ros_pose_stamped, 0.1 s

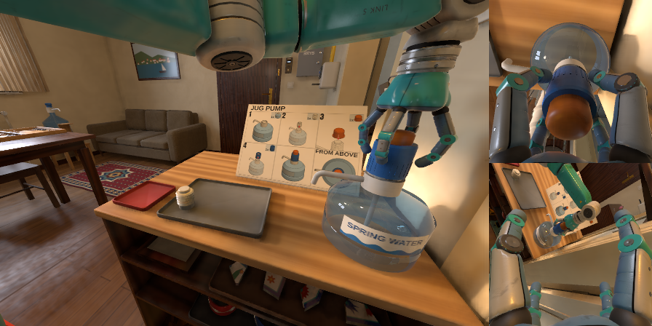R 252 -195 523, 63 60 -50, 73 -68 10, 126, tips 0 -73 123, 72 0 123, 0 72 123, -72 0 123. L 532 -2 198, 0 1 -100, 92 -39 0, 63, tips 0 38 123, 38 0 123, 0 -38 123, -38 0 123. Head 35 22. Camera 153 54 291, 76 54 -37, 58 -82 0
right_pose: {position: {x: 0.2524, y: -0.1949, z: 0.5228}, orientation: {x: -0.784, y: -0.367, z: -0.475, w: 0.161}}
right_gripper: {position: 0.1261}
right_thumb: {thumb_x: 0.0000, thumb_y: -0.0725, thumb_z: 0.1232}
right_index: {index_x: 0.0724, index_y: 0.0000, index_z: 0.1233}
right_middle: {middle_x: 0.0000, middle_y: 0.0724, middle_z: 0.1233}
right_ring: {ring_x: -0.0724, ring_y: 0.0000, ring_z: 0.1233}
left_pose: {position: {x: 0.5324, y: -0.0020, z: 0.1983}, orientation: {x: -0.834, y: -0.552, z: -0.004, w: 0.002}}
left_gripper: {position: 0.0631}
left_thumb: {thumb_x: 0.0000, thumb_y: 0.0384, thumb_z: 0.1231}
left_index: {index_x: 0.0380, index_y: 0.0000, index_z: 0.1228}
left_middle: {middle_x: 0.0000, middle_y: -0.0382, middle_z: 0.1229}
left_ring: {ring_x: -0.0381, ring_y: 0.0000, ring_z: 0.1230}
head: {pan: 0.616, tilt: 0.381}

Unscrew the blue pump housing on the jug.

right_pose: {position: {x: 0.2523, y: -0.1948, z: 0.5227}, orientation: {x: -0.784, y: -0.367, z: -0.474, w: 0.161}}
left_pose: {position: {x: 0.5325, y: -0.0012, z: 0.1984}, orientation: {x: -0.941, y: -0.338, z: -0.004, w: 0.005}}
left_thumb: {thumb_x: 0.0000, thumb_y: 0.0380, thumb_z: 0.1231}
left_index: {index_x: 0.0383, index_y: 0.0000, index_z: 0.1229}
left_middle: {middle_x: 0.0000, middle_y: -0.0379, middle_z: 0.1229}
left_ring: {ring_x: -0.0379, ring_y: 0.0000, ring_z: 0.1231}
